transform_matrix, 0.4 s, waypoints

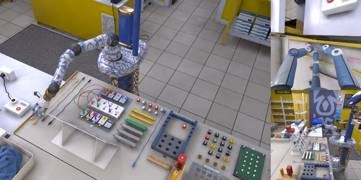R 803 -183 869, 53 -38 -76, -68 36 -64, 14, tips 0 -15 147, 13 7 147, -13 8 147. Base. Camera 1516 963 2382, -62 -31 -72, -49 87 4
matrix: -0.513 -0.679 0.526 0.803 -0.856 0.356 -0.375 -0.183 0.067 -0.642 -0.763 0.869; gripper: 0.014; thumb: 0.000 -0.015 0.147; index: 0.013 0.007 0.147; middle: -0.013 0.008 0.147
base: 0.000 0.000 0.000

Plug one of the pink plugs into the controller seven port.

matrix: -0.489 -0.689 0.535 0.813 -0.870 0.336 -0.361 -0.188 0.069 -0.642 -0.764 0.863
